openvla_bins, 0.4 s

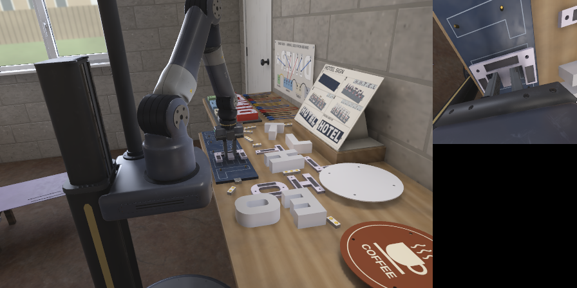R 57 41 1191, 8 92 37, 99 -12 10, 23. Base. Camera 540, -7 -92 -38

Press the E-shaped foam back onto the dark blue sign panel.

126 134 131 129 127 127 19 128 128 128
